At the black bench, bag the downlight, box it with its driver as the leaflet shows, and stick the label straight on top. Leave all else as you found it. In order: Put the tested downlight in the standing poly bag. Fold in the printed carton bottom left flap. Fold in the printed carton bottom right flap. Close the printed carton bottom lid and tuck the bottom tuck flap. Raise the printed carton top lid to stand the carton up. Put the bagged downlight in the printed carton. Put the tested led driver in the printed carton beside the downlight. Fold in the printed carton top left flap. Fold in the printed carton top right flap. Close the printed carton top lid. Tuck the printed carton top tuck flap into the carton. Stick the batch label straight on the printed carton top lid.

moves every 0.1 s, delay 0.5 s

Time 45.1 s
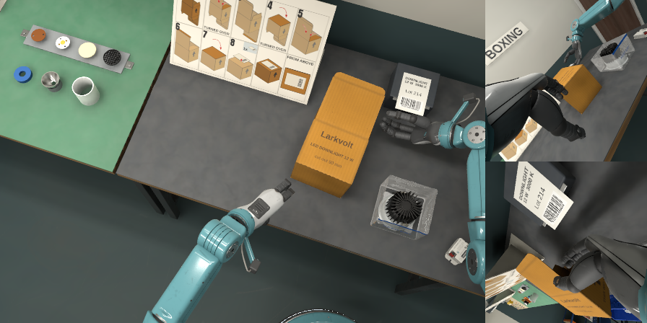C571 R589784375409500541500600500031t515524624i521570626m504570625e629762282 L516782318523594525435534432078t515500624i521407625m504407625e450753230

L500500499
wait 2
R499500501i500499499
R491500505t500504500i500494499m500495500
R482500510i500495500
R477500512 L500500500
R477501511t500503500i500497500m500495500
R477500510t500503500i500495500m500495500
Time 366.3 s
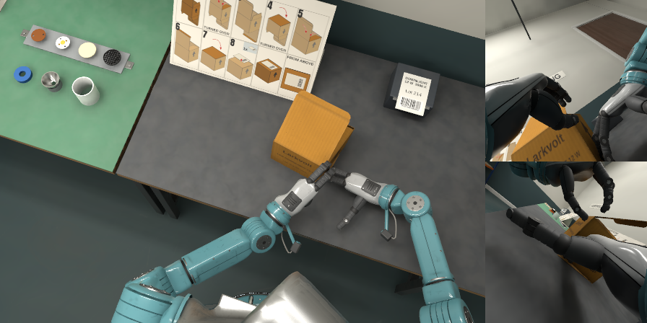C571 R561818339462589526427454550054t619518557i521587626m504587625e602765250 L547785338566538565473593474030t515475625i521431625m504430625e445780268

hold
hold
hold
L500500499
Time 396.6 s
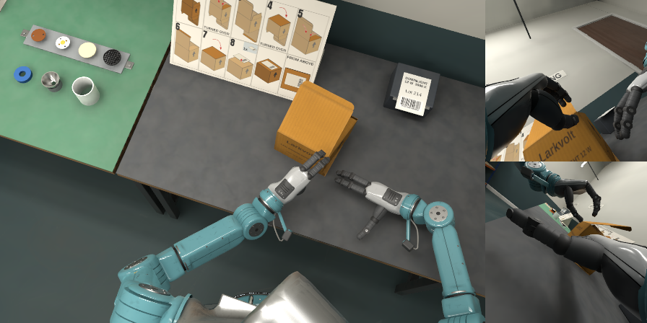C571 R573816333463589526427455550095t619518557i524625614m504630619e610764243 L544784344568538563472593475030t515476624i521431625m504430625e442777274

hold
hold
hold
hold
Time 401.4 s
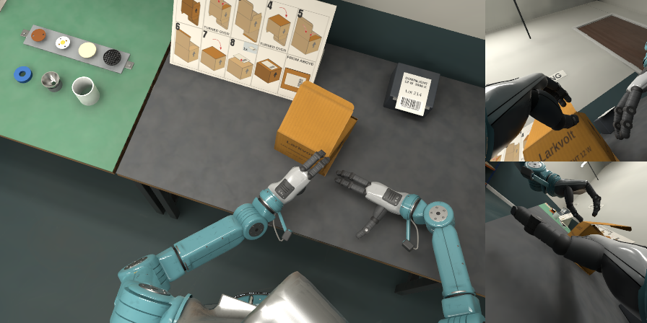C571 R573816333463589526427455550087t619526554i524625614m504630619e610764243 L544784344568538563472593475030t515476624i521431625m504430625e442777274

Rt500501500
Rt502498499
Rt502497499
Rt502497499
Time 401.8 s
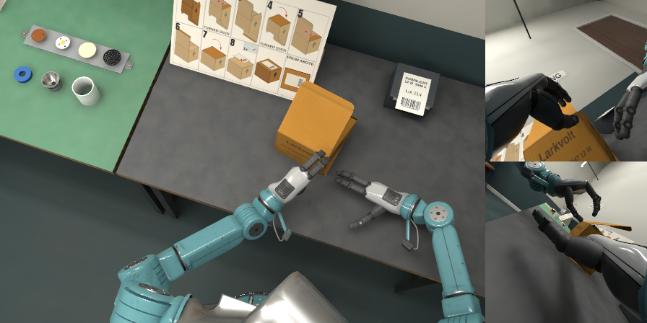C571 R573816333463589526427455550056t608556563i524625614m504630619e610764243 L544784344568538563472593475030t515476624i521431625m504430625e442777274

Rt502498499
hold
hold
R498503507502501498500t501499500 L500503503
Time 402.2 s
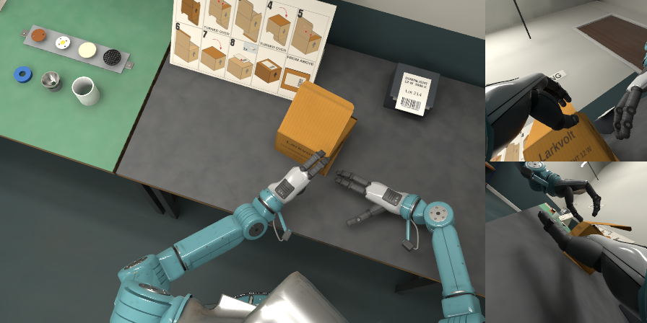C571 R573816333463589526427455550054t608559563i524625614m504630619e610764243 L544784344568538563472593475030t515476624i521431625m504430625e442777274

R496506514503502495500t500499501 L500505507500501500500
R495507517504502494500t499498503 L500505509
R496507517504502494500 L500505508
R496508513503501495500t499500502
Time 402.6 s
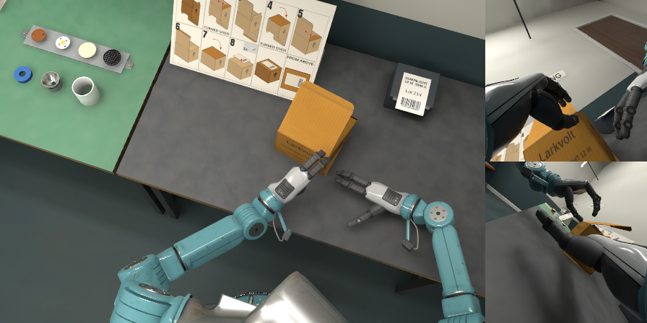C571 R573816333463589526427455550056t610556562i524625614m504630619e610764243 L544784344568538563472593475030t515476624i521431625m504430625e442777274

R495509509502501497500t499502501 L500501501
R495510505
R495509503t499501500
R497506501
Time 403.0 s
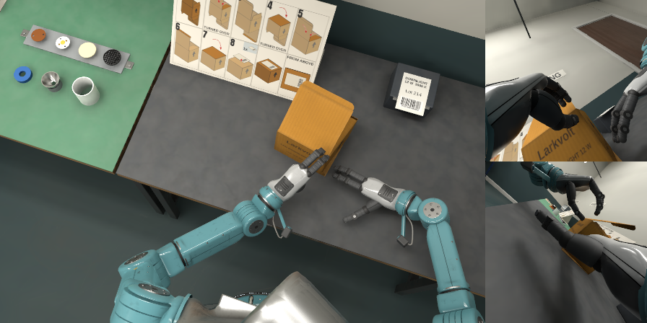C571 R572819338469590531425457550057t610555564i524625614m504630619e606764247 L544786347569538562472593475030t515476624i521431625m504430625e442776278

Rt500499499
Rt500500499
hold
hold
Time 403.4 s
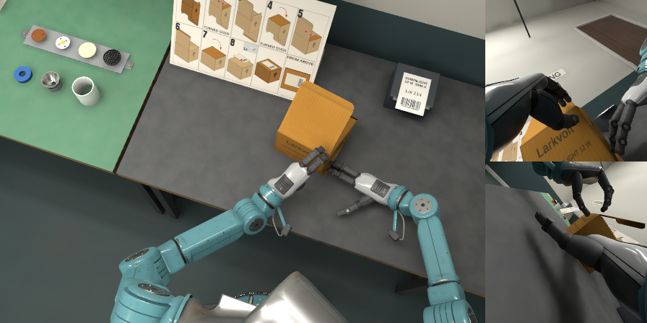C571 R570822342473590533424459550056t609556565i524625614m504630619e602764250 L544786347569538562472593475030t515476624i521431625m504430625e442776278

Rt501500500
hold
Rt501499499
Rt501499499
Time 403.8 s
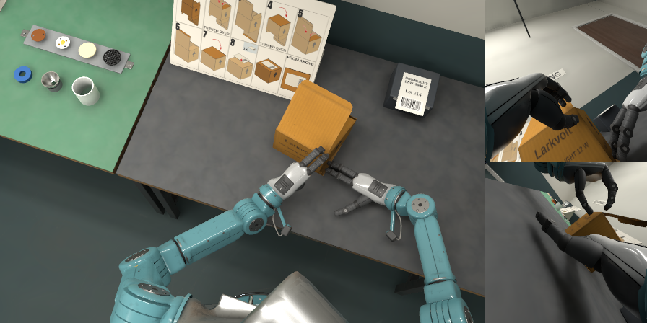C571 R569823342473590533424459550056t608556564i524625614m504630619e602764251 L544786347569538562472593475030t515476624i521431625m504430625e442776278

hold
Rt500500499
Rt500501500
hold
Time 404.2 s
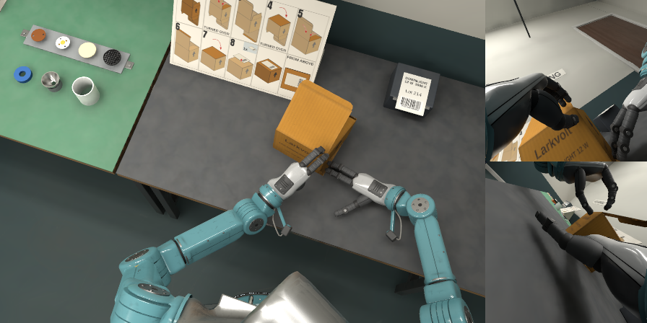C571 R570823342473590533424459550056t609556564i524625614m504630619e602764251 L544786347569538562472593475030t515476624i521431625m504430625e442776278

hold
Rt499499502
hold
hold
Rt499501501
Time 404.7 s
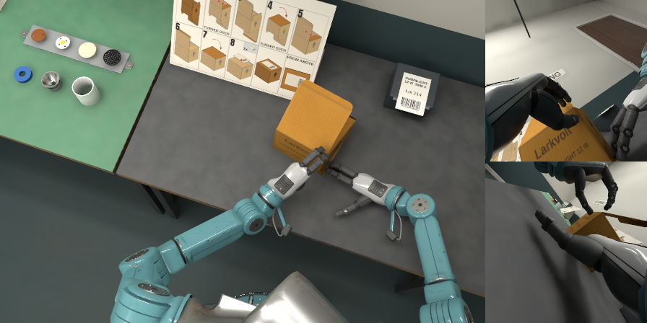C571 R570823342473590533424459550057t610556563i524625614m504630619e602764251 L544786347569538562472593475030t515476624i521431625m504430625e442776278

Rt499502500
hold
Rt500500499
hold
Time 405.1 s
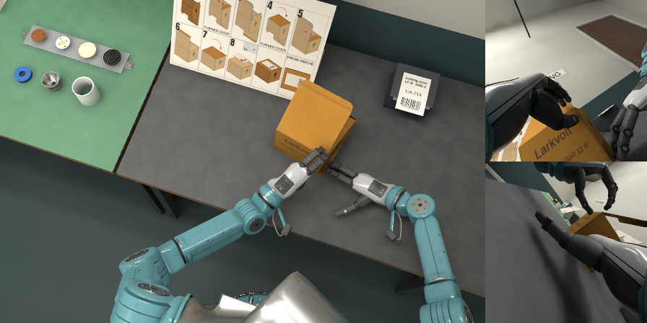C571 R570823342473590533424459550057t609555565i524625614m504630619e602764251 L544786347569538562472593475030t515476624i521431625m504430625e442776278

Rt501499499
hold
hold
hold
Rt501500499
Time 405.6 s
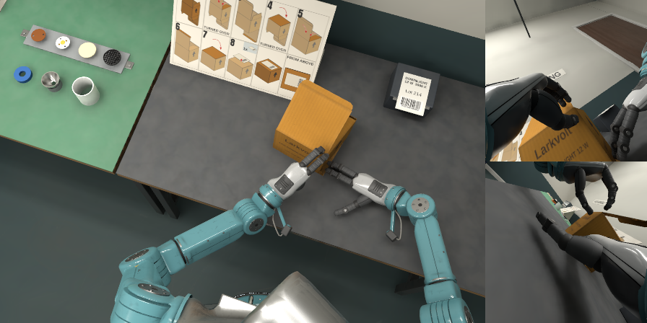C571 R570823342473590533424459550056t608557565i524625614m504630619e602764251 L544786347569538562472593475030t515476624i521431625m504430625e442776278

hold
hold
Rt500499500
Rt500498501
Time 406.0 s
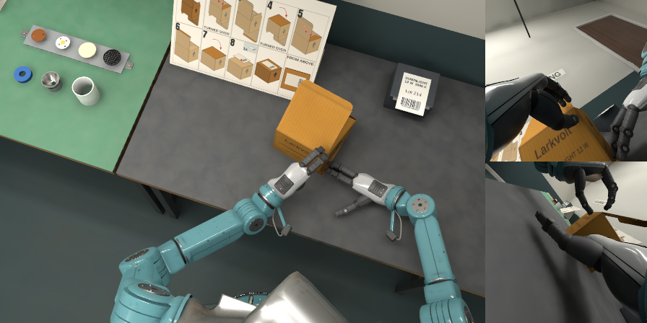C571 R570823342473590533424459550056t609556564i524625614m504630619e602764251 L544786347569538562472593475030t515476624i521431625m504430625e442776278

Rt500499502
Rt499501501
hold
Rt499500501
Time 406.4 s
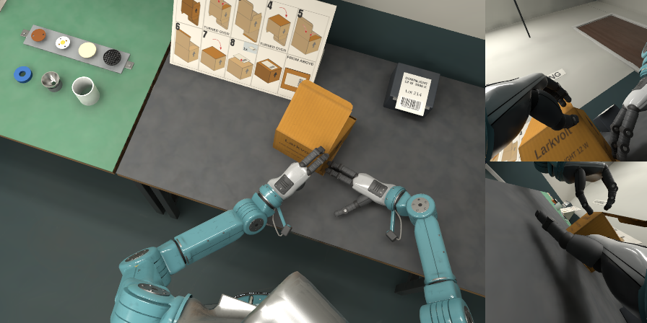C571 R570823342473590533424459550056t610556563i524625614m504630619e602764251 L544786347569538562472593475030t515476624i521431625m504430625e442776278

Rt500500501
Rt500501500
Rt500501499
Rt500499500
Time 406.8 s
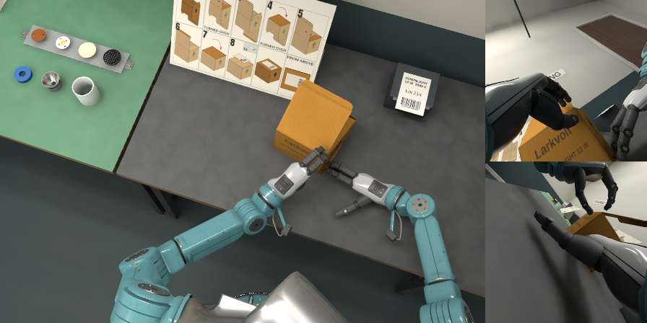C571 R570823342473590533424459550056t609556565i524625614m504630619e602764251 L544786347569538562472593475030t515476624i521431625m504430625e442776278

hold
Rt500499500
Rt500501499
Rt500501500
Rt500501500
Rt500500499
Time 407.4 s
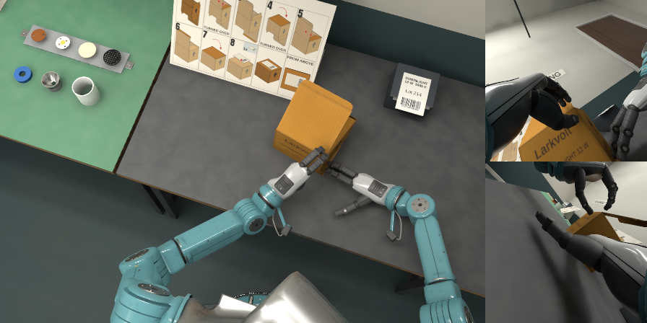C571 R570823342473590533424459550056t609556565i524625614m504630619e602764251 L544786347569538562472593475030t515476624i521431625m504430625e442776278

Rt501499499
hold
Rt500500499
Rt500500501
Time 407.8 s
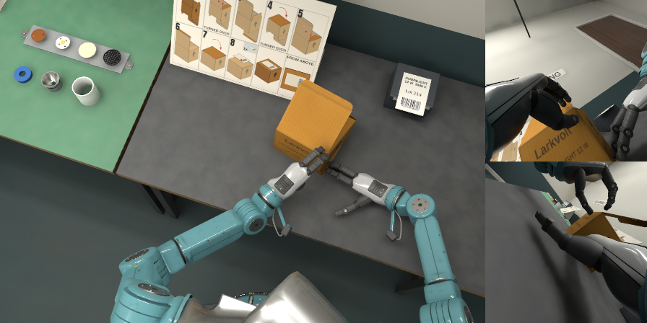C571 R570823342473590533424459550056t609556565i524625614m504630619e602764251 L544786347569538562472593475030t515476624i521431625m504430625e442776278

hold
Rt500501500
Rt501496498
hold
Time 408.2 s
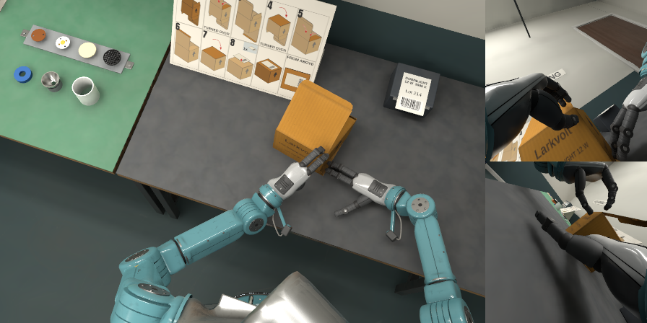C571 R570823342473590533424459550057t610556564i524625614m504630619e602764251 L544786347569538562472593475030t515476624i521431625m504430625e442776278

Rt503492499
Rt493511503
Rt482524506
Rt481525506
Rt479523505
Rt483515503
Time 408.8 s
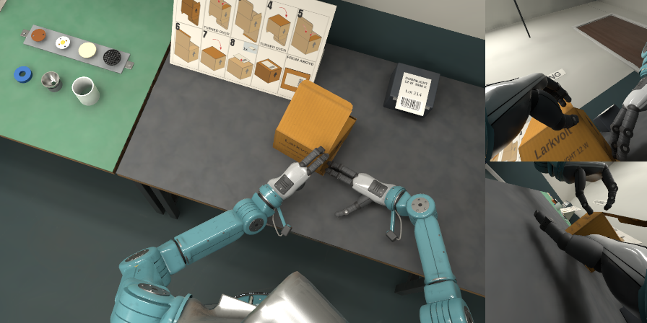C571 R570823342473590533424459550061t611552563i524625614m504630619e602764251 L544786347569538562472593475030t515476624i521431625m504430625e442776278

Rt487509502
Rt492503502
Rt493501502
Rt492501501
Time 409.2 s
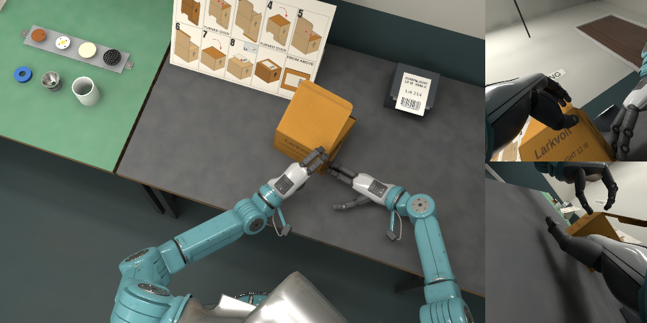C571 R570823342473590533424459550037t593575569i524625614m504630619e602764251 L544786347569538562472593475030t515476624i521431625m504430625e442776278

Rt491502501
Rt492502501
R500501499501502500500t492502501
R498501497501506499500t492501501
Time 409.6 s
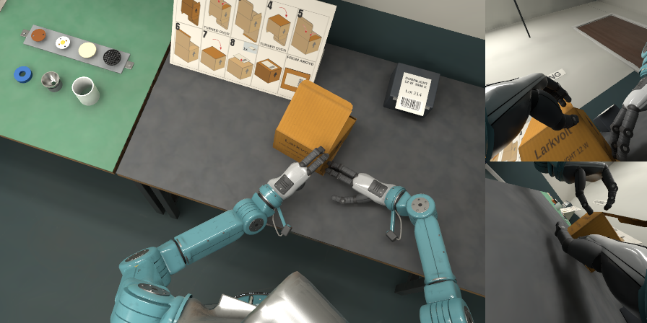C571 R570823342473590533424459550028t579584572i524625614m504630619e602764251 L544786347569538562472593475030t515476624i521431625m504430625e442776278

R495501495501511499500t493501501
R492500494501513499500t494500501
R492500494502513499500t495501500
R492501494502512500500t496501499
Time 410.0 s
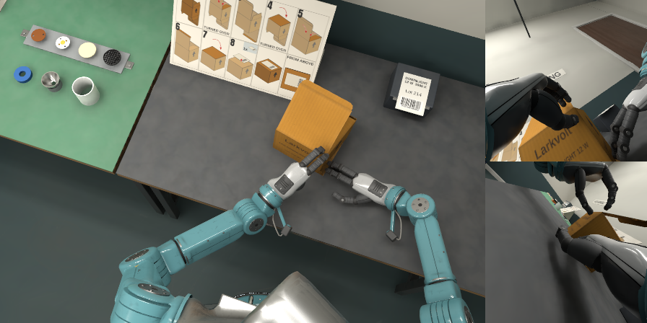C571 R569823342473590534424458551026t569587574i524625614m504630619e602765250 L544786347569538562472593475030t515476624i521431625m504430625e442776278

R492501495502510500500
R495502497501506500500t498500499e503501494
R498503500
R500504501t499500499
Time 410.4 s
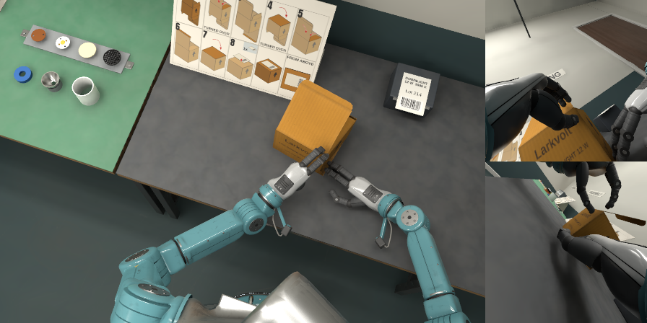C571 R567824340481590539433459562025t561587575i524625614m504630619e604768241 L544786347569538562472593475030t515476624i521431625m504430625e442776278

R500505500t499500499
R500505499t498500499
R501505499t496501499
R501506499t497501499i499497502m501500500
